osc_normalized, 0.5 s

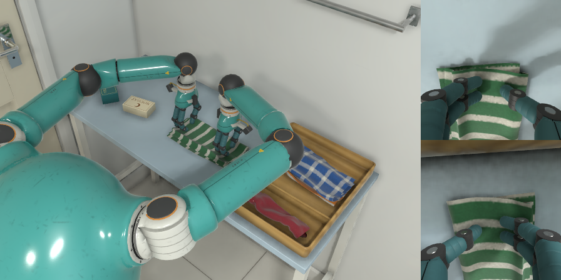R 586 -136 23, -1 0 -100, -98 22 1, 24, tips 0 -21 146, 12 20 146, -12 20 147. L 626 38 22, 0 0 -100, 97 -22 0, 24, tips 0 21 145, 12 -20 147, -12 -20 147. Base. Camera -309 -545 966, 65 34 -68, 47 -88 1

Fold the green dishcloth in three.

[-0.102, 0.020, -0.018, 0.000, 0.000, 0.000, 0.62, 0.000, 0.000, 0.000, 0.000, 0.000, 0.000, 0.000, 0.000, 0.000, -0.102, 0.027, -0.025, 0.000, 0.000, 0.000, 0.62, 0.000, 0.000, 0.000, 0.000, 0.000, 0.000, 0.000, 0.000, 0.000, 0.000, 0.000, 0.000]
